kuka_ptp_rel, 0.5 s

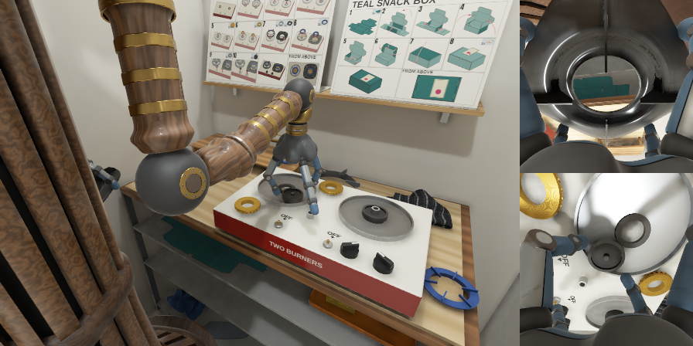R joints -11 -20 43 120 14 -104 41, 324 -487 942, 0 0 -100, 38 -93 0, 83, tips 0 -51 179, 146 0 157, 0 52 179, -147 0 157. L joints -5 -49 -6 138 0 -81 -71, 219 165 945, 14 -10 -98, -17 98 -12, 195, tips 0 126 167, 127 0 167, 0 -127 168, -127 0 167. Torso joints 615. Base. Camera -374 -473 1362, 88 11 -47, 12 -99 -1

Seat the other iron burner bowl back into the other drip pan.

R: PTP_REL {A1 0.20, A2 -0.23, A3 -0.91, A4 -2.30, A5 -0.23, A6 2.47, A7 0.15}
R: GRIP(79.0)
R: SET_thumb({thumb_x 0.0, thumb_y 3.0, thumb_z -0.1})
R: SET_middle({middle_x 0.0, middle_y -3.3, middle_z -0.3})
L: SET_ring({ring_x -0.1, ring_y -0.8, ring_z 0.0})
